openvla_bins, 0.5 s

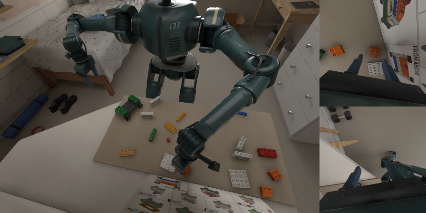R -372 -151 812, 7 61 79, 18 -79 59, 70. L 100 222 564, 7 60 79, -71 59 -38, 56. Base. Camera 653, -7 -61 -79

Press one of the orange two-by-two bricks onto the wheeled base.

128 128 128 128 128 128 162 133 134 129 128 126 126 129 128 128 128
